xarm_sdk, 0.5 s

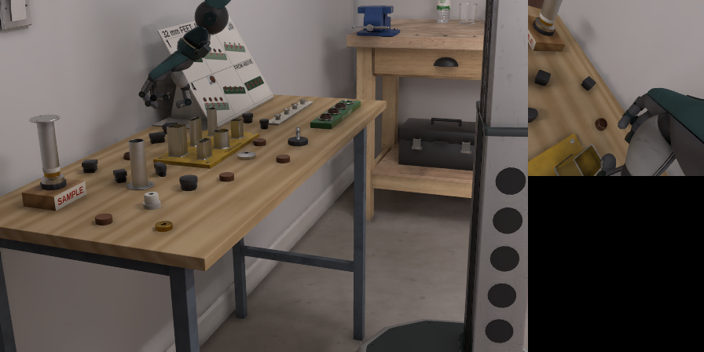R 668 103 119, 0 0 -100, 99 14 0, 25, tips 16 19 107, 16 75 108, 6 43 74. Base. Camera 108 1684 504, 20 -93 -32, -98 -20 -4
arm.set_servo_cartesian([668.1, 102.5, 119.0, -179.9, -0.1, 98.0])
arm.set_gripper_position(225)
arm.move_thumb(16.2, 18.8, 106.5)
arm.move_index(16.3, 75.1, 107.7)
arm.move_middle(6.3, 43.3, 74.0)
base.move(0.0, 0.0, 0.0)

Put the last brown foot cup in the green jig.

arm.set_servo_cartesian([671.7, 108.6, 119.2, -180.0, 0.2, 98.7])
arm.set_gripper_position(223)
arm.move_thumb(16.1, 18.6, 106.5)
arm.move_index(16.4, 74.7, 107.7)
arm.move_middle(6.3, 43.3, 73.8)
base.move(0.5, 0.0, 0.0)
